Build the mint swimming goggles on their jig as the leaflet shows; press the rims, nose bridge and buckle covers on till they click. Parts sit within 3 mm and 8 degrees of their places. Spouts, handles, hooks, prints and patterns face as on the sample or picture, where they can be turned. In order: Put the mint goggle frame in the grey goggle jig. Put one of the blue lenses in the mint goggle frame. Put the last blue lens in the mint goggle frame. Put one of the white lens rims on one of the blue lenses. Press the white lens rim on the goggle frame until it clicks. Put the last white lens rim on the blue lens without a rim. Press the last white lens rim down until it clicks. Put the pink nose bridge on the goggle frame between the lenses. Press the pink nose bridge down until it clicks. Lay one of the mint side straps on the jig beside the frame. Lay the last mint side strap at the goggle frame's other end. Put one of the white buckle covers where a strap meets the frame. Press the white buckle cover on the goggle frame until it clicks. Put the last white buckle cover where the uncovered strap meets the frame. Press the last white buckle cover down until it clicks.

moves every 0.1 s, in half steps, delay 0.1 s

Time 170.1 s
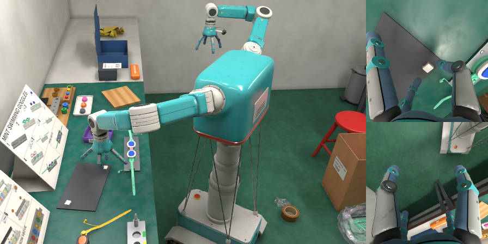C533 R547694752500600500404500471126t500427623i572500623m500572623r428500623e619648753 L427747549501600500514500599041t500530624i596500609m500475623r403500608e477662505

Lt500496500i500500499m500502500r501500500
Lt500497500i500500499
Li501500499r499500499
Lr497500497
Lm500499500r497500497
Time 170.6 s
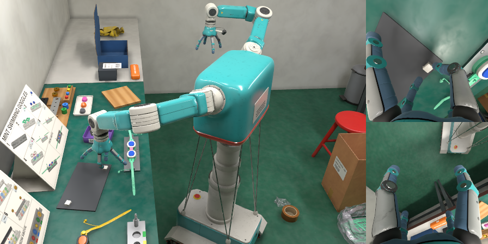C533 R547694752500600500404500471126t500427623i572500623m500572623r428500623e619648753 L428747549500600500515500599032t500523623i596500608m500478623r406500611e477662505

L501498499r497500497
L503506500
L507514501
L507522501
L504526501
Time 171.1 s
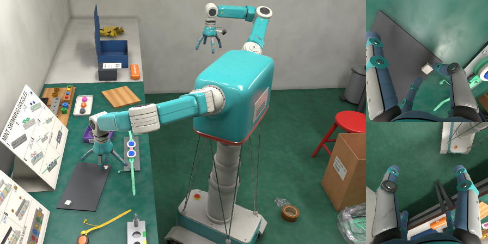C533 R547694752500600500404500471126t500427623i572500623m500572623r428500623e619648753 L428749549500600500514500599032t500523623i597500608m500477623r406500610e476662506

L500520500
L500508500
hold
hold
hold
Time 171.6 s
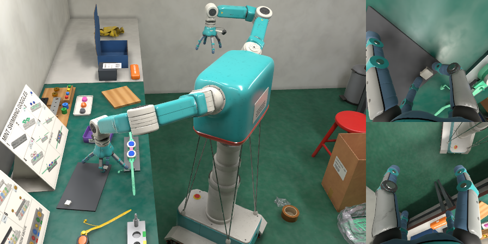C533 R547694752500600500404500471126t500427623i572500623m500572623r428500623e619648753 L428753549500600500515500599032t500523623i597500608m500477623r406500610e475664506

Lt500495500m500504500r498500498
Lm500505500
Lt500494500m500505500
Lt500494500m500505500
Lt500495500m500505500
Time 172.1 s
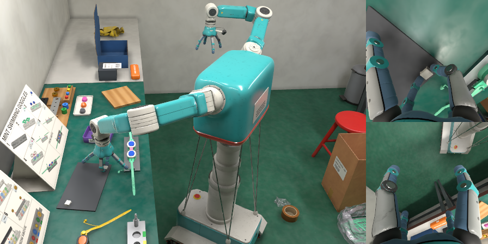C533 R547694752500600500404500471126t500427623i572500623m500572623r428500623e619648753 L428753549500600500515500599023t500518623i597500608m500481623r406500611e475664506

Lt500494500m500506500
Lt500496498i499500501m500505497
Lt500491494i496500504m500514492r499500499
Lt500486490i495500504m500522486r502500502
Lt500484490i495500504m500523486r505500504
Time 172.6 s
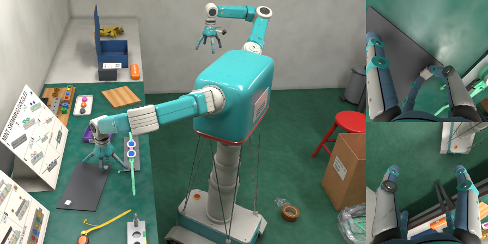C533 R547694752500600500404500471126t500427623i572500623m500572623r428500623e619648753 L428753549500600500514500599016t500514623i595500610m500484623r407500611e475664506

Lt500485491i495500504m500522487r505500504
Li495500504r505500504
Li495500504r504500503
Li494500504r503500502
hold
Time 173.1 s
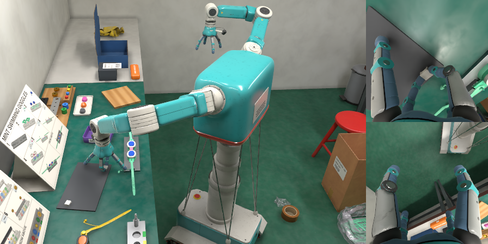C533 R547694752500600500404500471126t500427623i572500623m500572623r428500623e619648753 L428753549500600500514500599015t500513622i588500615m500484623r413500616e475664506

Li503500497r497500497
Lr497500497
Li507500495r496500497
Li508500494r493500495
Li508500494r493500494
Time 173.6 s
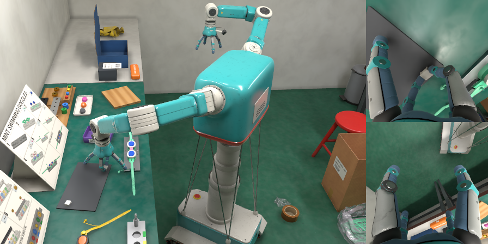C533 R547694752500600500404500471126t500427623i572500623m500572623r428500623e619648753 L428753549500600500514500599015t500513622i590500613m500484623r411500614e475664506

hold
Li504500496r496500496
hold
hold
hold
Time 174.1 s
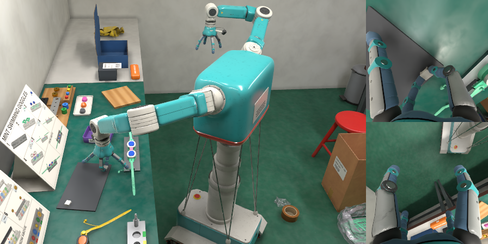C533 R547694752500600500404500471126t500427623i572500623m500572623r428500623e619648753 L428753549500600500515500599015t500513622i596500609m500484623r404500608e475664506

L501486499
L503470500501502501500
L510454504501512501500
L520446508500524500500
L530460511500542500500
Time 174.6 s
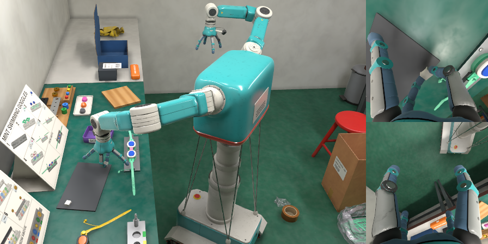C533 R547694752500600500404500471126t500427623i572500623m500572623r428500623e619648753 L429748549500600501518500598015t500513622i595500610m500484623r404500608e477662505

L536482514500558500500
L537496515500564500500
L536498514501564501500
L536500514501566501500
L536500514501566501500
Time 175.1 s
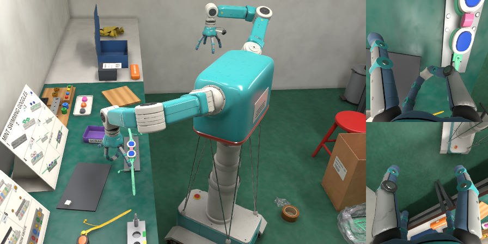C533 R547694752500600500404500471126t500427623i572500623m500572623r428500623e619648753 L439743553499600501568500573015t500513622i595500610m500484623r404500608e482659502

L536500514503564500500
L537500515503564500500
L540500515501562499500
L542500517500556500500
L542500517500534500500
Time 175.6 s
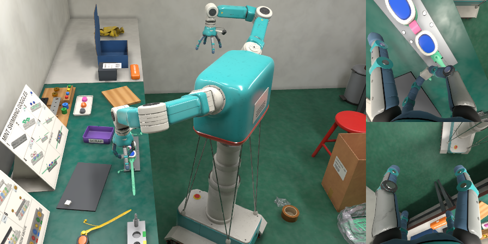C533 R547694752500600500404500471126t500427623i572500623m500572623r428500623e619648753 L448744557499600503596500528015t500513622i595500610m500484623r404500608e484658501

L537500515
L524500509
hold
hold
hold
hold
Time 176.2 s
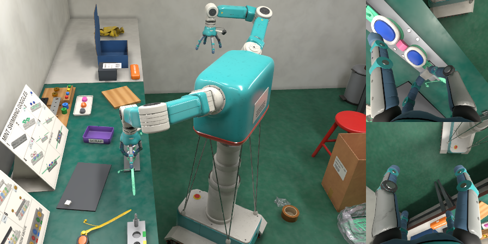C533 R547694752500600500404500471126t500427623i572500623m500572623r428500623e619648753 L455744560500600503599500514015t500513622i595500610m500484623r404500608e485658500

L503506500500502503500
L506512500502502504500
L506516500
L503516497
L500514497499500501500
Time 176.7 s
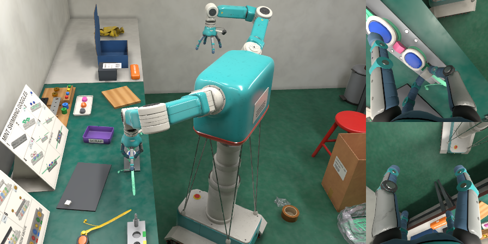C533 R547694752500600500404500471126t500427623i572500623m500572623r428500623e619648753 L456747560498600504599502513015t500513622i595500610m500484623r404500608e485658500

L500510500
L500506500
L501502499
hold
hold
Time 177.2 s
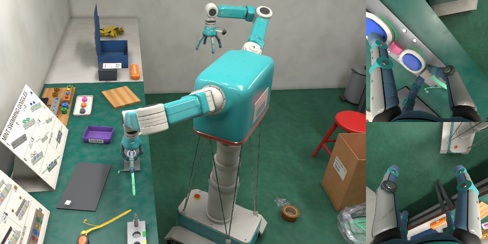C533 R547694752500600500404500471126t500427623i572500623m500572623r428500623e619648753 L456750560497600503599502513015t500513622i595500610m500484623r404500608e483659501

hold
Lt500492496i502500499m500512494r499500499
Lt500501500i501500500m500501500r499500500
Lt500502500m500499500r501500500
Lt500503500m500498500r501500501
Lt500503500m500496500
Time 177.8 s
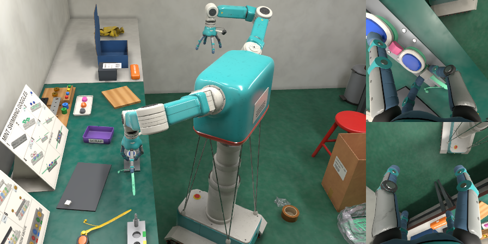C533 R547694752500600500404500471126t500427623i572500623m500572623r428500623e619648753 L456750560497600503599502513019t500515623i595500610m500483623r404500608e483659501

Lt500503500
Lt500503500
Lt500503500
L500494500i502500498
L500488500499500499500
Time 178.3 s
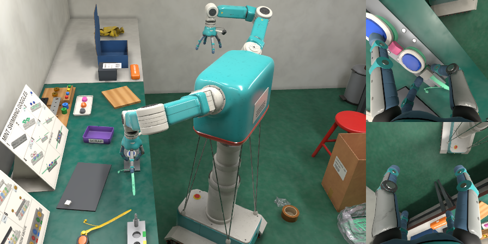C533 R547694752500600500404500471126t500427623i572500623m500572623r428500623e619648753 L456750560497600503599502513027t500520623i594500611m500479623r404500608e483659501

L501482501497500497500
L501480501496500496500i503500497
L500482500
L500490500499500499500t500501500
L500496500i502500498
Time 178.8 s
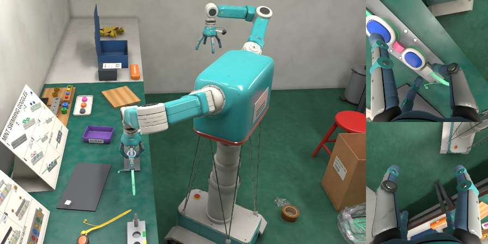C533 R547694752500600500404500471126t500427623i572500623m500572623r428500623e619648753 L456746560500600501599500513028t500520623i594500611m500479623r404500608e483659501

hold
hold
Lt500483499m500509500
hold
Lm500510500
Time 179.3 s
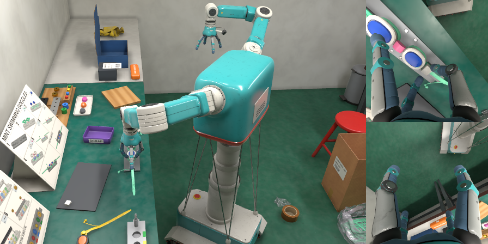C533 R547694752500600500404500471126t500427623i572500623m500572623r428500623e619648753 L456746560500600501599500513024t500518623i593500612m500480623r404500608e483659501

Lt500494499m500512498
hold
Lm500507498
hold
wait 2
L501506499
